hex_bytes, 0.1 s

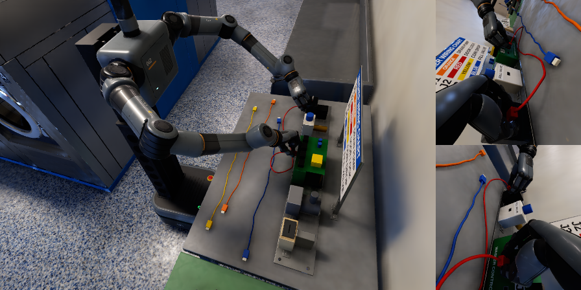R 207 784 635, 44 87 -20, 61 -13 78, 4, tips 13 30 123, 24 56 123, 6 45 64, -14 43 56. L 313 789 906, 52 83 -23, 9 21 97, 13, tips 16 -26 123, 25 -66 125, 6 -44 75, -13 -40 67. Camera 844, -9 74 66, 99 13 0

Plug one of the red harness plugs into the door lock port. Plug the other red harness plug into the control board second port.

80A7FC7FA800800800FFF7C072787380D8B388080080080080080080080F7FB7BA7EB7FA7DBD388008008008007F3800800800800800800800
